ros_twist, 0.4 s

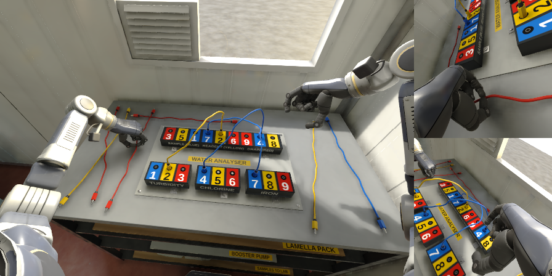R 518 -202 1051, -19 29 -94, 84 54 0, 39, tips 15 10 114, 15 84 116, 6 44 74, -10 40 66, -22 39 59. L 566 331 818, 0 -1 -100, -41 91 -1, 0, tips 18 -38 107, 19 -52 108, 7 -44 64, -10 -40 58, -21 -40 52. Base. Camera 114 8 1386, 68 6 -73, 9 -100 0

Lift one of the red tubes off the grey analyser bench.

right_twist: {linear: {x: 0.000, y: 0.000, z: 0.000}, angular: {x: 0.00, y: 0.00, z: 0.00}}
right_gripper: {position: 0.039}
right_thumb: {thumb_x: 0.000, thumb_y: 0.000, thumb_z: 0.000}
right_index: {index_x: 0.000, index_y: 0.000, index_z: 0.000}
right_middle: {middle_x: 0.000, middle_y: 0.000, middle_z: 0.000}
right_ring: {ring_x: 0.000, ring_y: 0.000, ring_z: 0.000}
right_little: {little_x: 0.000, little_y: 0.000, little_z: 0.000}
left_twist: {linear: {x: 0.000, y: -0.001, z: 0.165}, angular: {x: -0.10, y: 0.01, z: 0.20}}
left_gripper: {position: 0.000}
left_thumb: {thumb_x: 0.000, thumb_y: 0.000, thumb_z: 0.000}
left_index: {index_x: 0.000, index_y: 0.000, index_z: 0.000}
left_middle: {middle_x: 0.000, middle_y: -0.003, middle_z: -0.002}
left_ring: {ring_x: -0.001, ring_y: -0.003, ring_z: -0.002}
left_little: {little_x: -0.001, little_y: -0.003, little_z: -0.002}
cmd_vel: {linear: {x: 0.000, y: 0.000}, angular: {z: 0.000}}
